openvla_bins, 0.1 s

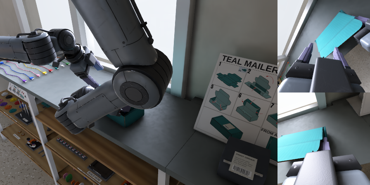R -47 56 840, 57 17 80, 72 37 -59, 2. L -163 -64 857, 40 49 77, -11 87 -49, 71. Base. Camera 565, -2 -86 -52

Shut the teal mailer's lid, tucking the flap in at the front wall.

128 128 128 128 128 128 3 128 131 129 128 128 129 192 128 128 128
